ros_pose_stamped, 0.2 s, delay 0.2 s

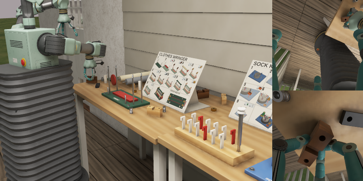R 514 115 37, 0 0 -100, -92 -38 0, 18, tips 0 -25 146, 6 11 141, -7 11 141. L 453 301 360, 0 0 -100, 64 -77 0, 142, tips 0 82 147, 71 -41 147, -71 -41 147. Base. Camera -806 -1605 566, 69 66 -28, 68 -73 -3
right_pose: {position: {x: 0.5138, y: 0.1146, z: 0.0367}, orientation: {x: 0.831, y: -0.556, z: -0.001, w: 0.002}}
right_gripper: {position: 0.0179}
right_thumb: {thumb_x: 0.0000, thumb_y: -0.0249, thumb_z: 0.1462}
right_index: {index_x: 0.0055, index_y: 0.0115, index_z: 0.1407}
right_middle: {middle_x: -0.0066, middle_y: 0.0115, middle_z: 0.1410}
left_pose: {position: {x: 0.4528, y: 0.3008, z: 0.3598}, orientation: {x: 0.940, y: 0.342, z: -0.001, w: 0.001}}
left_gripper: {position: 0.1421}
left_thumb: {thumb_x: 0.0000, thumb_y: 0.0820, thumb_z: 0.1466}
left_index: {index_x: 0.0711, index_y: -0.0410, index_z: 0.1465}
left_middle: {middle_x: -0.0711, middle_y: -0.0410, middle_z: 0.1465}
base: {forward: 0.0000, left: 0.0000, turn_left: 0.000}

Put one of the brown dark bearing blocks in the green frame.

right_pose: {position: {x: 0.5108, y: 0.0589, z: 0.1181}, orientation: {x: 0.890, y: -0.455, z: -0.001, w: 0.002}}
right_gripper: {position: 0.0036}
right_thumb: {thumb_x: 0.0000, thumb_y: -0.0144, thumb_z: 0.1426}
right_index: {index_x: 0.0100, index_y: 0.0053, index_z: 0.1410}
right_middle: {middle_x: -0.0102, middle_y: 0.0063, middle_z: 0.1414}
left_pose: {position: {x: 0.4527, y: 0.3007, z: 0.3600}, orientation: {x: 0.940, y: 0.342, z: -0.001, w: 0.001}}
base: {forward: 0.0001, left: -0.0001, turn_left: 0.000}
